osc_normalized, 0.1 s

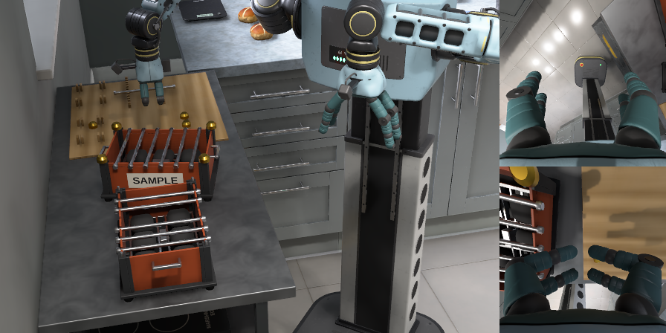R 205 -525 127, 1 0 -100, -77 -64 0, 12, tips 19 -14 109, 19 14 109, -19 14 109, -19 -14 109. L 397 108 296, 0 0 -100, 0 -100 0, 112, tips 19 66 131, 19 -66 131, -19 -66 131, -19 66 131. Base. Camera 1554 549 960, -74 -44 -51, -49 87 -4

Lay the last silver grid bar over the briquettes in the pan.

[-0.114, -0.091, -0.033, 0.000, 0.000, 0.000, 0.78, 0.000, 0.000, 0.000, 0.000, 0.000, 0.000, 0.000, 0.000, 0.000, 0.000, 0.000, 0.000, 0.000, 0.000, 0.000, 0.000, 0.000, 0.000, -1.00, 0.000, 0.000, 0.000, 0.000, 0.000, 0.000, 0.000, 0.000, 0.000, 0.000, 0.000, 0.000, 0.000, 0.000, 0.000]
